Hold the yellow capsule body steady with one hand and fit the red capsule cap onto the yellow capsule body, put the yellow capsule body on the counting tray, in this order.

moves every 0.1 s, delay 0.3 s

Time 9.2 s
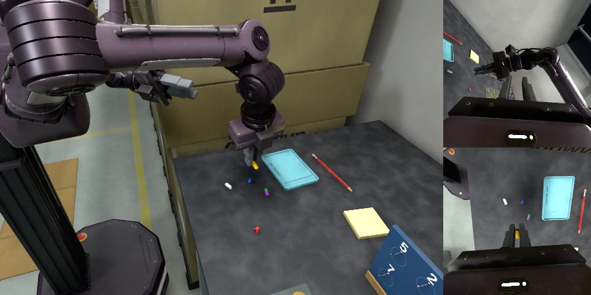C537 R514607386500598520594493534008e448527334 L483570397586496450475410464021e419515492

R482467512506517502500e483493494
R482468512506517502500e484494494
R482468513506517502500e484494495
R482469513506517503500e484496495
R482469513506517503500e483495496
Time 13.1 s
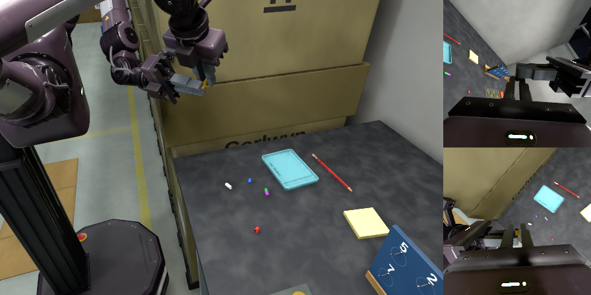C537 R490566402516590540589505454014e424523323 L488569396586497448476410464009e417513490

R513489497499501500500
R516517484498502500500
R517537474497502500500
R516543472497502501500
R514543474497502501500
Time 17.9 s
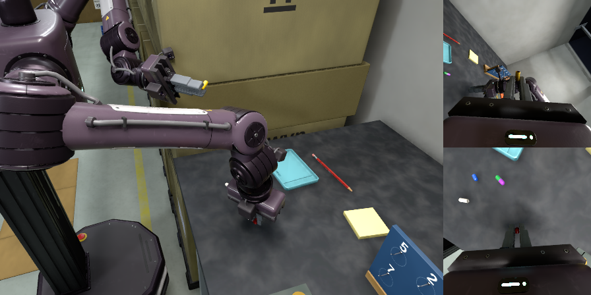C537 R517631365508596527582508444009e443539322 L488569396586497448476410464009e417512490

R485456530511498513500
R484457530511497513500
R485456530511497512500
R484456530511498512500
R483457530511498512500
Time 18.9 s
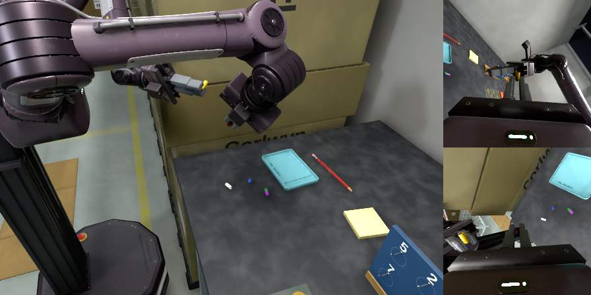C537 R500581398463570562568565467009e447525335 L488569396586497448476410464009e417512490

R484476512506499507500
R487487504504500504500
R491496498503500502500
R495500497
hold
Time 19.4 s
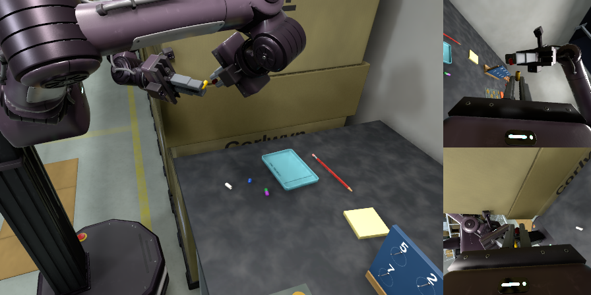C537 R493566407452555568558579478009e447525335 L488569396586497448476410464009e417513490

hold
hold
hold
hold
hold
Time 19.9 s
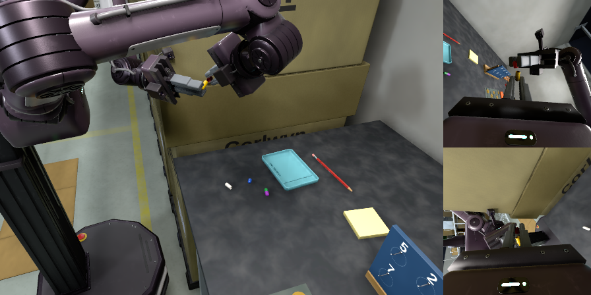C537 R492566406451553569557579479009e447525334 L488569396586497448476410464009e417512490

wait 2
R497500498499500501500
R495500496498500501500
R495500496
R496500497
R497499498
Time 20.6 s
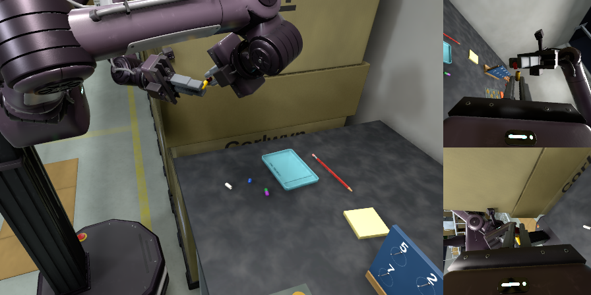C537 R491566404451554568556580478009e446524334 L488569396586497448476410464009e417512490

hold
R497499500
R497498500501500500500
R497497500507499496500e496514485
R497497499513499492500
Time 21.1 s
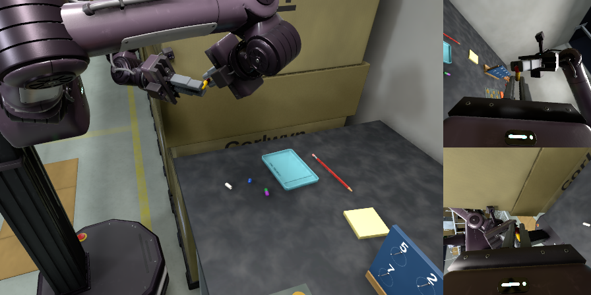C537 R490566403451554568556580478009e445523334 L488569396585497448476410465009e417512490

R497498498516500490500
R498499498515499491500
R498499500509499494500
R498499502503500498500
hold
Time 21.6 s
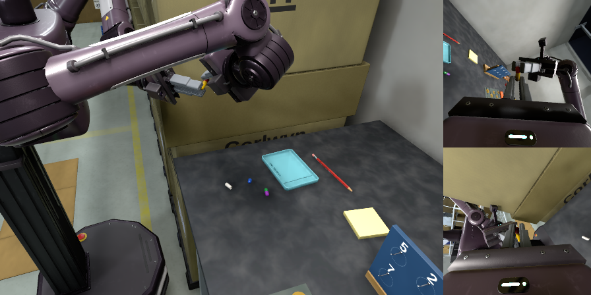C537 R490566402457543579567574497009e442538322 L487569396585497448476410464009e417512490

hold
R497500499
R497501497
R497501497
R496501498
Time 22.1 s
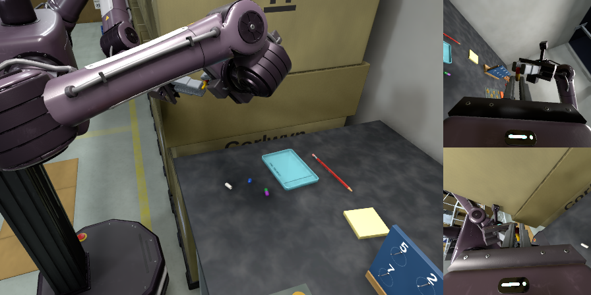C537 R490566402457542580568573498009e441541321 L487569396585497448476410465009e417512490

R496501498
R497501498
R497500498
hold
hold
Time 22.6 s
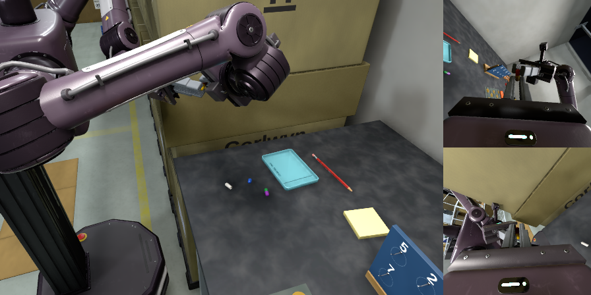C537 R489567401457542580568573498009e440541320 L487569396585498448476410465009e417512490

R498500501
R499499502
R499499502
R499499502
hold
hold
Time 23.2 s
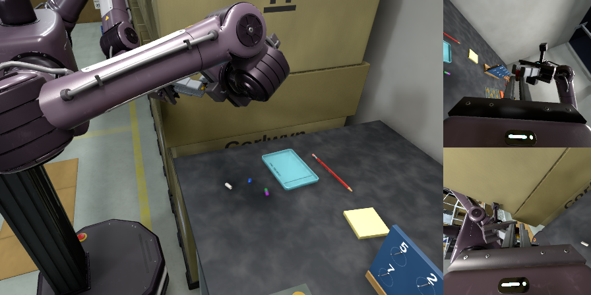C537 R489566401457542580568573498009e440541320 L487569396585497448476410465009e417512490

L498499500500500500506
hold
hold
hold
R499498502 L497500501
R503496508 L493501500
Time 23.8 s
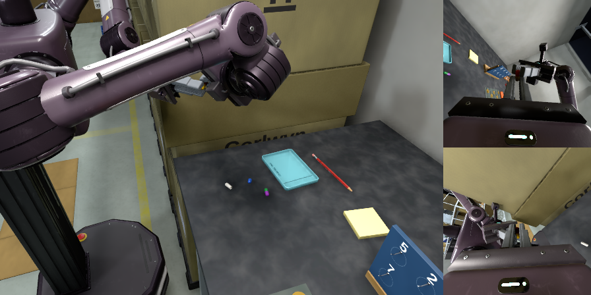C537 R489566402457542580568573498009e441540321 L488569396586497448476410464015e417512490

R509496514499501499500 L490502499500500499506
R518508516495503496500 L490502499
R526521514491504492500 L491502499
R531531510488505490500
R533537507487507489500
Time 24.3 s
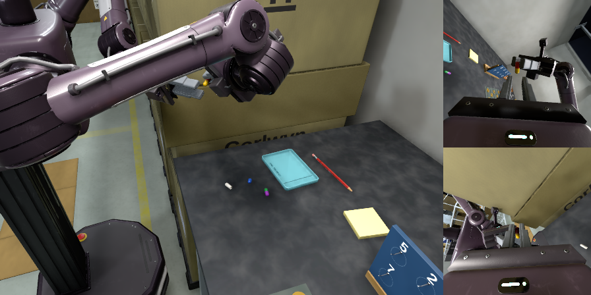C537 R494567406459546579570571494009e444539323 L485570396585497448475410464021e418513490

R533540505487507488500
R531541503486507488500
R531541502486507488500
R531541502486507488500
R530542501486507488500
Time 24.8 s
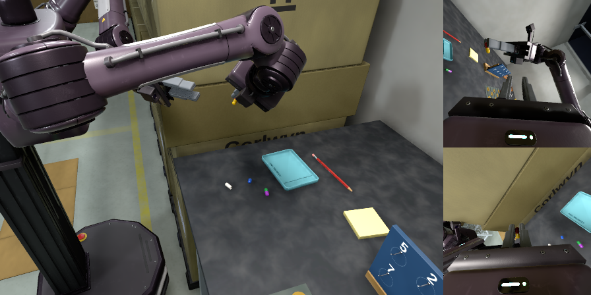C537 R511585410477568570580554474009e451534331 L484570396586497448475410464021e418514490

R529542500486507487500
R529542499486507487500
R527542499486507488500
R525540498487506489500
R523538498488506489500
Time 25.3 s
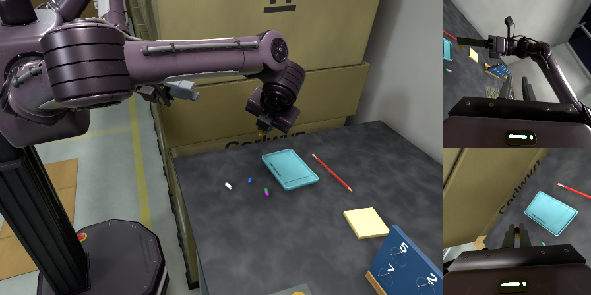C537 R528609411502586551584526453009e459532341 L484570396586497448475410464021e418514490

R519534498489506490500
R514530498490505491500
R509524498493503494500
R506519498496502496500
R503514498
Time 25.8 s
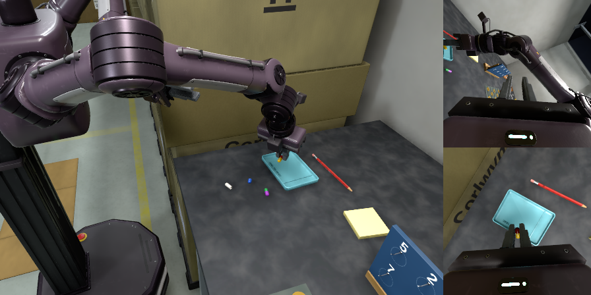C537 R541630411523593529581499441009e467535352 L484570396586497448475410464021e418514490

R500509499499500499500
hold
hold
hold
R499499500500500500506
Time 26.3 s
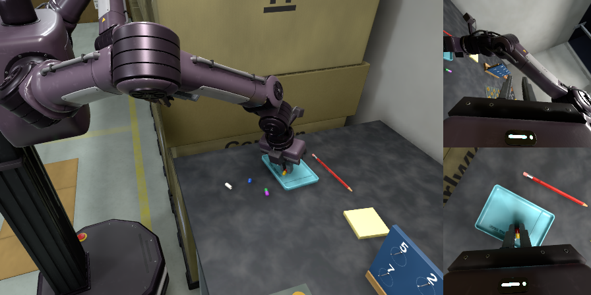C537 R544639410528593523579491439009e470538355 L484570396585497448475410464021e418514490

hold
hold
R498499501
hold
hold
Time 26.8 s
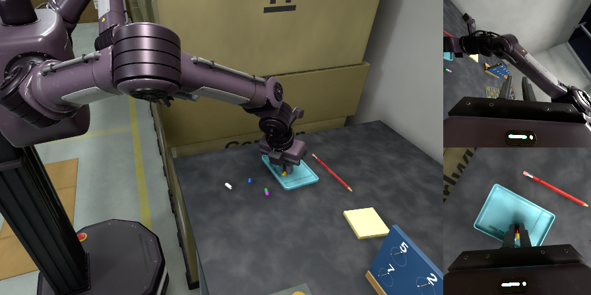C537 R544639410528593523579491439015e470538355 L484570396585497448475410464021e418514490

R499496500500500500506
R499489500
R498481500
R496471499
R495463497
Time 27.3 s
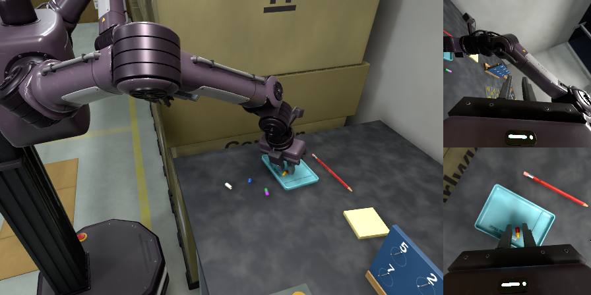C537 R544637410528593523579491439021e469537354 L484570396585497448475410464021e418514490

R493461497
R493464497
R495472497
R496482498
R498492500
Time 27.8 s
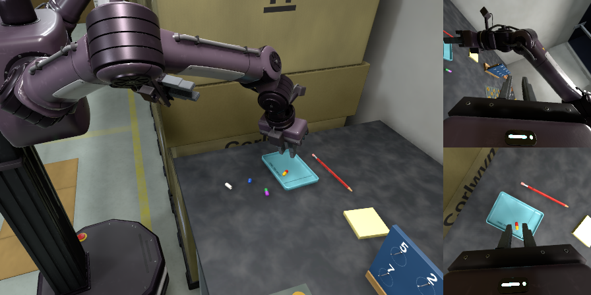C537 R542618408528593523579491439021e463529350 L484570396585497448475410464021e418514490

R499497501
hold
hold
hold
hold
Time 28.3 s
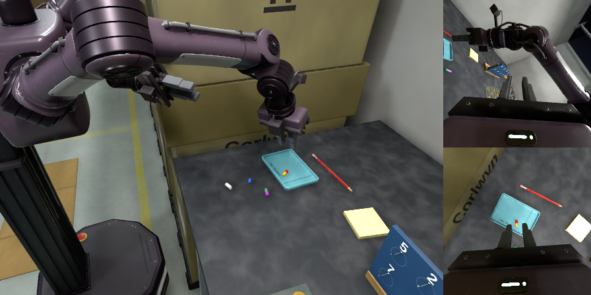C537 R541615408528593523579491439021e462527350 L484570396585497448475410464021e418514490

hold
hold
hold
hold
hold
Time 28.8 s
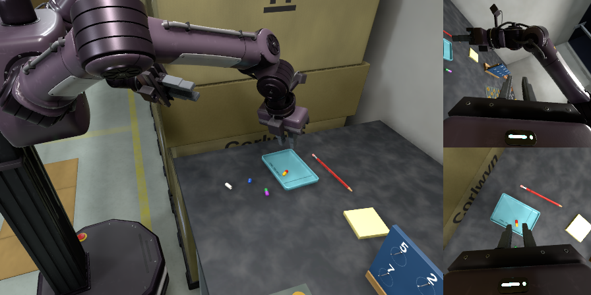C537 R541615408528593523579491439021e461527350 L484570396585497448475410464021e418514490

hold
hold
hold
hold
hold
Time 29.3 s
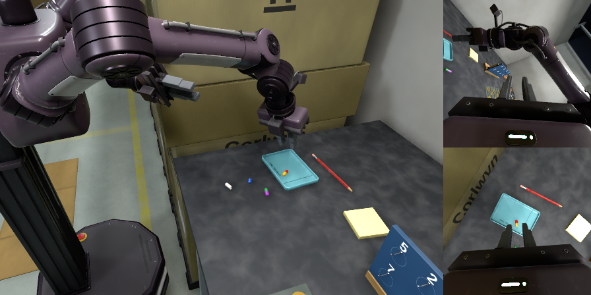C537 R541615408528593523579491439021e461527350 L484570396585497448475410464021e418514490

done
